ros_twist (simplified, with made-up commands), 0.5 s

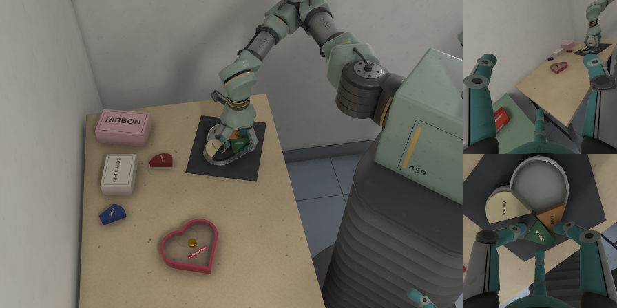R 77 -515 43, 0 1 -100, -78 63 1, 52, tips 0 -34 147, 29 17 146, -30 17 146. L 443 69 286, 6 -100 -7, -99 -7 12, 142, tips 0 82 147, 71 -41 147, -71 -41 147. Base. Camera 842 38 1139, -50 -38 -77, -59 81 -1

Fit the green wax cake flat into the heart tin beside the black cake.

right_twist: {linear: {x: -0.009, y: 0.052, z: 0.011}, angular: {x: 0.00, y: 0.00, z: 0.00}}
right_gripper: {position: 0.052}
right_thumb: {thumb_x: 0.000, thumb_y: 0.000, thumb_z: 0.000}
right_index: {index_x: 0.000, index_y: 0.000, index_z: 0.000}
right_middle: {middle_x: 0.000, middle_y: 0.000, middle_z: 0.000}
left_twist: {linear: {x: 0.000, y: 0.000, z: 0.000}, angular: {x: 0.00, y: 0.00, z: 0.00}}
left_gripper: {position: 0.142}
left_thumb: {thumb_x: 0.000, thumb_y: 0.000, thumb_z: 0.000}
left_index: {index_x: 0.000, index_y: 0.000, index_z: 0.000}
left_middle: {middle_x: 0.000, middle_y: 0.000, middle_z: 0.000}
cmd_vel: {linear: {x: 0.000, y: 0.000}, angular: {z: 0.000}}
